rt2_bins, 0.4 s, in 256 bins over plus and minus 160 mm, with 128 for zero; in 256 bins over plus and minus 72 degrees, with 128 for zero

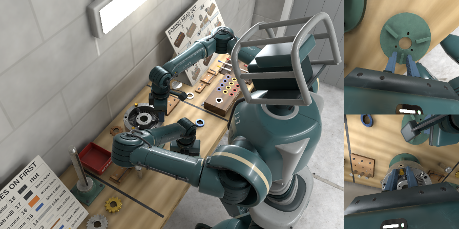R 444 -24 158, 0 0 -100, -50 87 0, 24. L 306 32 22, 0 0 -100, -90 -44 0, 26. Base. Camera -70 725 1219, 35 -55 -76, -85 -53 0

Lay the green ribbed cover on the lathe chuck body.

0 128 128 128 128 128 128 200 128 128 127 128 128 127 255 128 128 128
